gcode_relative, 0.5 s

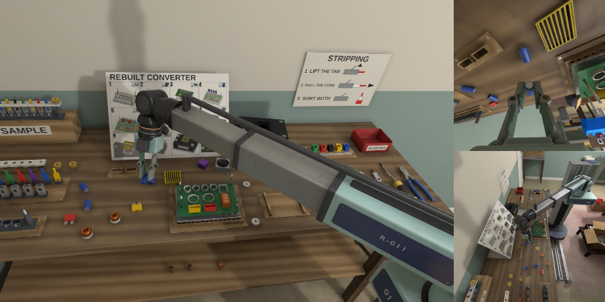R 674 -537 74, 13 30 -94, -90 44 2, 16. Base. Camera 595 152 753, -18 -74 -64, -98 16 9

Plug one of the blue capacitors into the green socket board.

G91 G1 X-84.3 Y24.5 Z17.7 A-31.3 B13.9 C-7.7 S0.1
